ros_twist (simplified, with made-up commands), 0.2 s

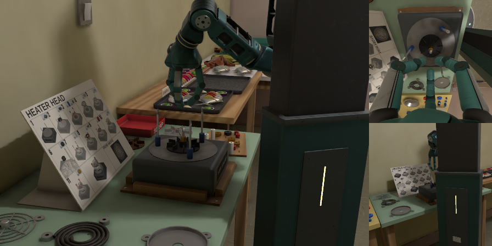R 121 259 230, 0 0 -100, -89 -46 0, 23, tips 0 -20 153, 17 10 153, -18 10 153. Base. Camera -956 555 517, 92 -26 -30, -27 -96 1

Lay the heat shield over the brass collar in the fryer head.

twist: {linear: {x: 0.000, y: 0.000, z: 0.000}, angular: {x: 0.00, y: 0.00, z: 0.00}}
gripper: {position: 0.023}
thumb: {thumb_x: 0.000, thumb_y: 0.000, thumb_z: 0.000}
index: {index_x: 0.000, index_y: 0.000, index_z: 0.000}
middle: {middle_x: 0.000, middle_y: 0.000, middle_z: 0.000}
cmd_vel: {linear: {x: -0.074, y: 0.000}, angular: {z: 0.02}}
